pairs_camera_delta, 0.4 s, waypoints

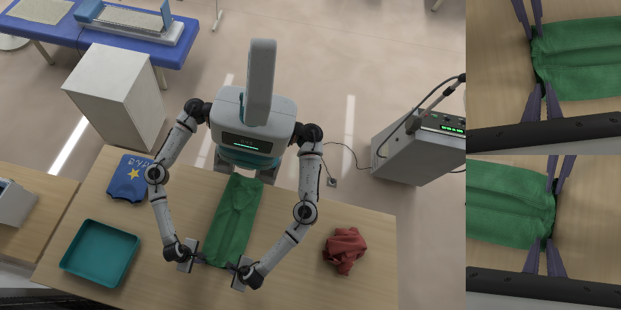R -138 474 1217, 34 43 84, -25 90 -36, 14. L -8 511 1201, -32 25 91, 31 -88 35, 11. Base. Camera 2100, 2 -46 -89

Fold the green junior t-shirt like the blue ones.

R: position x=+1 y=-5 z=+5 rotation rx=+0.1 ry=-0.1 rz=+0.1 grip=-7 | L: position x=+2 y=-4 z=+5 rotation rx=-0.2 ry=+0.1 rz=-0.1 grip=-9 | base forward=+1 left=+0 turn_left=+0.0
